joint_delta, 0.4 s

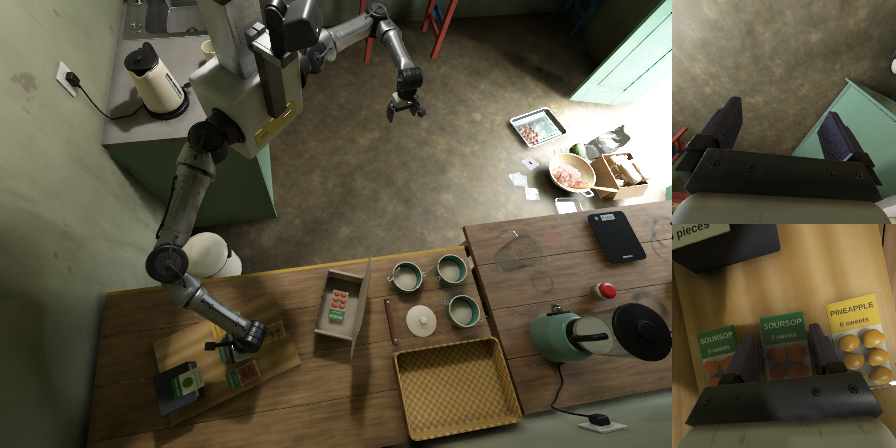R joints 79 68 -112 73 66 -84 -44, 425 -673 32, -33 -53 -78, -85 52 0, 58. L joints 27 84 -30 126 -98 87 6, 374 425 167, 6 -1 -100, -53 -85 -2, 94. Torso joints 322. Base. Camera 679 -490 1192, -20 32 -93, 80 60 4

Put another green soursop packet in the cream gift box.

R527508487514503487498494 L501499500500500501501500 B500500500
